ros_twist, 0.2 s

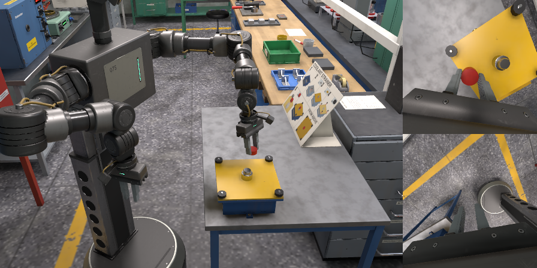R 379 -336 1072, 0 0 -100, -99 -16 0, 23. L 595 138 1015, 18 -5 -98, -27 -96 0, 37. Base. Camera 969 -945 1814, -41 74 -54, 88 47 -3

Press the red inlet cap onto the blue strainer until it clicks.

right_twist: {linear: {x: 0.000, y: 0.000, z: 0.000}, angular: {x: 0.00, y: 0.00, z: 0.00}}
right_gripper: {position: 0.023}
left_twist: {linear: {x: -0.023, y: -0.228, z: 0.021}, angular: {x: 0.00, y: 0.00, z: 0.00}}
left_gripper: {position: 0.000}
cmd_vel: {linear: {x: 0.000, y: 0.000}, angular: {z: 0.00}}
